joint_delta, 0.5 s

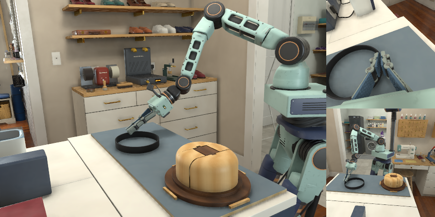R joints 35 60 38 114 -15 -30 145, 667 74 925, 75 34 -56, 42 -91 1, 3. Torso joints 433. Camera 474 1128 1259, 6 -97 -23, -100 -5 -4

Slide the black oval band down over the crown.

R504410525540539531523497
